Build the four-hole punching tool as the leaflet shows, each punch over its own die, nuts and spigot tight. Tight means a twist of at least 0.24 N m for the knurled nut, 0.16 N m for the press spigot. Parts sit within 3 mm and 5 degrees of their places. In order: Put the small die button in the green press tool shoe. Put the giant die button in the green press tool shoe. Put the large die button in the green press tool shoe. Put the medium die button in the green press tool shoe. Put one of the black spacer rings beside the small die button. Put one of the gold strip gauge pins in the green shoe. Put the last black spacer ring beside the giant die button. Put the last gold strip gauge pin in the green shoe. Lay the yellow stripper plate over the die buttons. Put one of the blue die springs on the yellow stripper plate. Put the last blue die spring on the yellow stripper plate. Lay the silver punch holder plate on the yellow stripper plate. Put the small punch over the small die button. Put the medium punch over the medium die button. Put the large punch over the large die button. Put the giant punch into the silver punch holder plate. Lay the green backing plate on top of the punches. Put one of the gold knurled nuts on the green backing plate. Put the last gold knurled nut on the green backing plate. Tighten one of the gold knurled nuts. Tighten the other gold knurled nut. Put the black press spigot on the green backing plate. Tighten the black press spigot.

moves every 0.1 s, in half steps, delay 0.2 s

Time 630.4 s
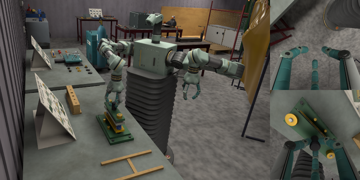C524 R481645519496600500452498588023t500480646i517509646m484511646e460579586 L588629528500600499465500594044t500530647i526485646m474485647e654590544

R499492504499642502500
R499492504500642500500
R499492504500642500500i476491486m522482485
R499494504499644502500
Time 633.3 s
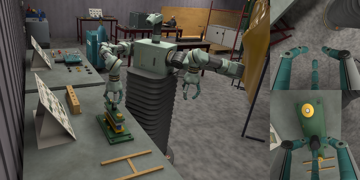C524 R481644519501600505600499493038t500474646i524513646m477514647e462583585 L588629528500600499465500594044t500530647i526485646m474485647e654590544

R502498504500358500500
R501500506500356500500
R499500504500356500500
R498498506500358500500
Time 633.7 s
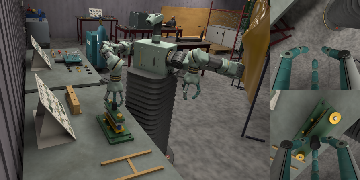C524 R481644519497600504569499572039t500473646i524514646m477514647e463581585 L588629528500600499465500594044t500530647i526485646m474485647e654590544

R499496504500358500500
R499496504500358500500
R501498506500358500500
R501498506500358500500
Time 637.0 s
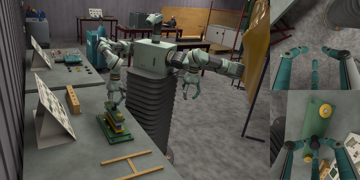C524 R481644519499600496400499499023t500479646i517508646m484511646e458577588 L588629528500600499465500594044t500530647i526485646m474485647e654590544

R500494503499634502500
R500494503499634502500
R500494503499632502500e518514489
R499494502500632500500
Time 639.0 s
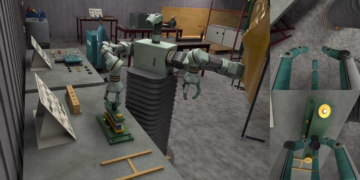C524 R481645519501600505599498515023t500480646i517509646m484511646e462582585 L588629528500600499465500594044t500530647i526485646m474485647e654590544

R499494504499532502500
hold
hold
hold
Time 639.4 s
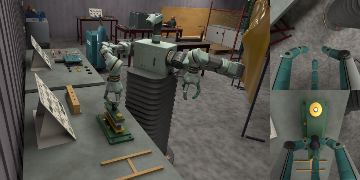C524 R481645519502600504600499491023t500480646i517509646m484511646e461583585 L588629528500600499465500594044t500530647i526485646m474485647e654590544

hold
R498494503500516500500
R498494503500532500500
R498492503500544500500
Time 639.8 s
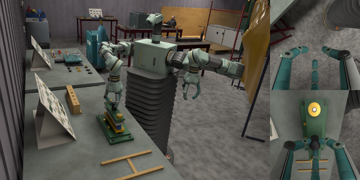C524 R481645519502600504599499488023t500480646i517509646m484511646e461583585 L588629528500600499465500594044t500530647i526485646m474485647e654590544

R498492503500546500500
R498492503500532500500
hold
R499492504500506500500
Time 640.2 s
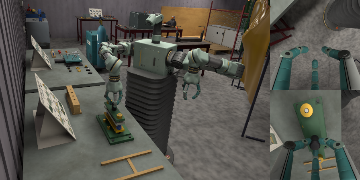C524 R481645519503600504593499464023t500480646i517509646m484511646e461583585 L588629528500600499465500594044t500530647i526485646m474485647e654590544

hold
hold
R498492503498516499500t500518491i476491487
R498492503498532499500e500514497
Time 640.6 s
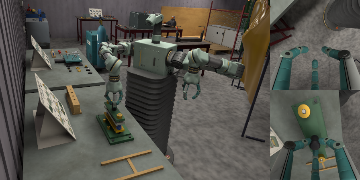C524 R481645519503600504592499462023t500480646i517509646m484511646e461583585 L588629528500600499465500594044t500530647i526485646m474485647e654590544

R498494503500544500500e501514498
R499494504500546500500
R499494504500532500500
hold
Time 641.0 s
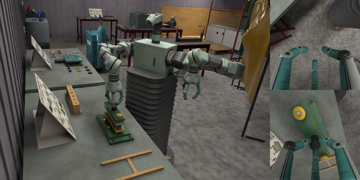C524 R481645519504600503582499442023t500480646i517510646m484511646e460585585 L588629528500600499465500594044t500530647i526485646m474485647e654590544

hold
hold
R499492504500518500500
R499492504500534500500
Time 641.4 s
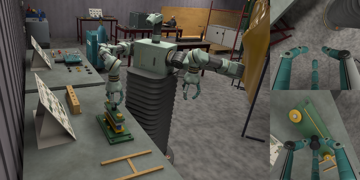C524 R481645519504600503577499437023t500480646i517510646m484511646e459585585 L588629528500600500465500594044t500530647i526485646m474485647e654590544

R499492504500544500500
R499492504499544502500
R499492504499532502500
hold
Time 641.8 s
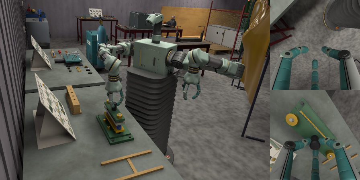C524 R481645519505600502561499421023t500480646i517510646m484511646e458586586 L588629528500600500465500594044t500530647i526485646m474485647e654590544

hold
hold
R499492504498516499500
R499492504498534499500
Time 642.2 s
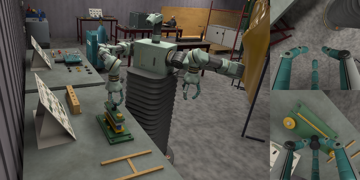C524 R481645519504600502556499417023t500480646i517509646m484511646e458586586 L588629528500600499465500594044t500530647i526485646m474485647e654590544

R499492504500546500500
R499492504500546500500
R499492504500532500500i475492487m519482486
hold
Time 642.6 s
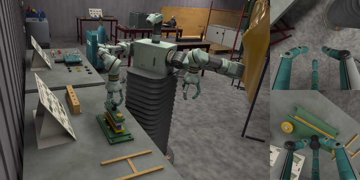C524 R481645519505600501535499406023t500480646i518508646m485512646e457587586 L588629528500600499465500594044t500530647i526485646m474485647e654590544

Ri474494486
hold
hold
R499492504500516500500
R499492504500528500500
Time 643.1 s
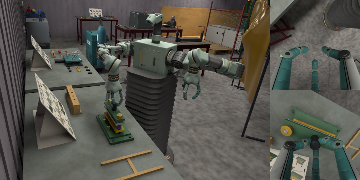C524 R481645519505600500529499404023t500480646i518508646m485512646e457587586 L588629528500600499465500594044t500530647i526485646m474485647e654590544

R499492504500526500500t500518490i473495485m518481486
hold
hold
hold
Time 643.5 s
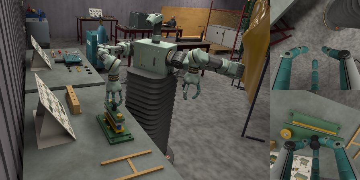C524 R481645519505600500517499402023t500480646i518508646m485512646e456587587 L588629528500600499465500594044t500530647i526485646m474485647e654590544

R499494504500500500500t500514493i481493490m513485490
R499494504500498500500t500505498i492499497m505495497
R501494506500496500500t500499500i500501500m499500500
R501492506500496500500t500498500i501501500m498501500
R501482506t500497500i502502500m497501500
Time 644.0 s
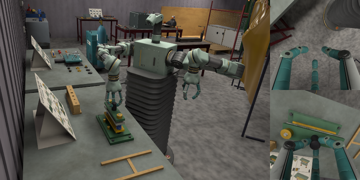C524 R481645519505600500518499402024t500480646i519508646m485512646e456587587 L588629528500600499465500594044t500530647i526485646m474485647e654590544

R501468506t500496500i503502500m497502500
R499442512t500494500i506505499m493503500
R493422522500498500500i505504500m493502500
R478416546499492502500i503503500
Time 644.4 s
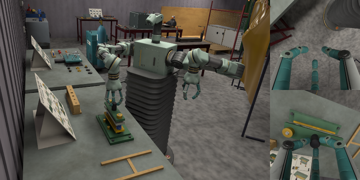C524 R481641519505600500520499402032t500475646i522510647m481514646e457584587 L588629528500600499465500594044t500530647i526485646m474485647e654590544

R463428572499482502500m497500500
R453446592499474502500i500501500
R452462599499466502500
R457472596500462503500
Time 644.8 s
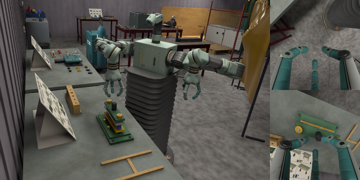C524 R477628527504600499526498403042t500471646i526514646m475515646e447575595 L589629528500600500465500594044t500530647i526485646m474485647e654590544

R461476588500460503500t500499500
R461478588500462503500t500499501
R460478593500466503500
R457476593500472503500
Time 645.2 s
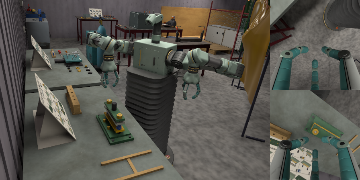C524 R469623543502600499548498412042t500471646i525514646m475515646e434570608 L588629528500600499465500594044t500530647i526485646m474485647e654590544

R456478587500480503500
R464484571502488501500
R476490552502494501500
R488494529
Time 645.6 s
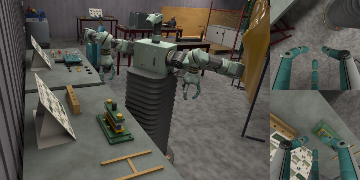C524 R461619559500600499561499421043t500470647i526514646m475515646e425568621 L588629528500600499465500594044t500530647i526485646m474485647e654590544

R495496514
hold
hold
hold
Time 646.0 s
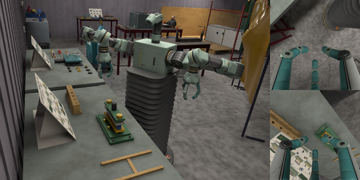C524 R459618564500600500563500422043t500470647i526514646m475515646e423567624 L588629528500600500465500594044t500530647i525485646m474485647e654590544

hold
hold
hold
hold
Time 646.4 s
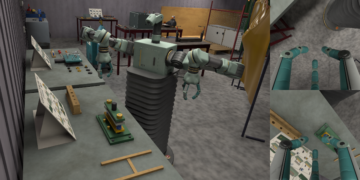C524 R459618564500600500563500422043t500470647i526514646m475515646e423567624 L588629528500600499465500594044t500530647i526485646m474485647e654590544

hold
hold
hold
hold
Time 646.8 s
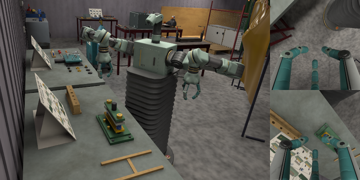C524 R459618564500600500563500422043t500470647i526514646m475515646e423567624 L588629528500600499465500594044t500530647i526485646m474485647e654590544

hold
hold
hold
hold
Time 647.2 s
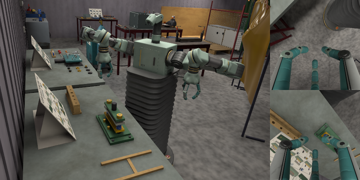C524 R459618564500600500563500422043t500470647i526514646m475515646e423567624 L588629528500600499465500594044t500530647i526485646m474485647e654590544

done
